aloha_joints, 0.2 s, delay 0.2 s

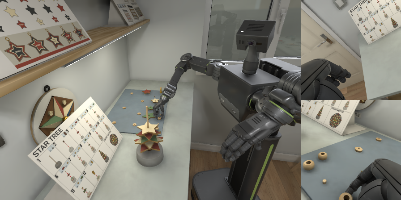R joints 95 73 -121 123 -134 25 -97, 465 -203 22, -1 50 -87, 100 3 0, 7, tips 13 25 104, 13 53 106, 5 37 57, -8 34 51, -17 34 47. L joints 43 119 -16 112 115 -72 12, 363 437 346, 0 0 -100, -100 0 0, 81, tips 13 10 103, 18 -89 104, 3 -90 105, -11 -90 102, -24 -88 86. Torso joints 694. Base. Camera 635 746 704, -11 -86 -49, -99 15 -5
[0.752, 2.081, -0.283, 1.950, 2.004, -1.255, 0.208, 1.00, 0.013, 0.010, 0.103, 0.018, -0.089, 0.104, 0.003, -0.090, 0.105, -0.011, -0.090, 0.102, -0.024, -0.088, 0.086, 1.654, 1.276, -2.110, 2.145, -2.333, 0.444, -1.691, 0.09, 0.013, 0.025, 0.104, 0.013, 0.053, 0.106, 0.005, 0.037, 0.057, -0.008, 0.034, 0.051, -0.017, 0.034, 0.047, 0.694, 0.000, 0.000, 0.000]

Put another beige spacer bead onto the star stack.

[0.751, 2.081, -0.283, 1.949, 2.005, -1.255, 0.208, 1.00, 0.013, 0.010, 0.103, 0.018, -0.089, 0.104, 0.003, -0.090, 0.105, -0.011, -0.090, 0.102, -0.024, -0.088, 0.086, 1.835, 1.291, -2.132, 2.203, -2.127, 0.539, -1.794, 0.00, 0.014, 0.038, 0.100, 0.015, 0.040, 0.102, 0.005, 0.037, 0.054, -0.009, 0.034, 0.048, -0.017, 0.034, 0.044, 0.694, 0.000, 0.000, 0.000]
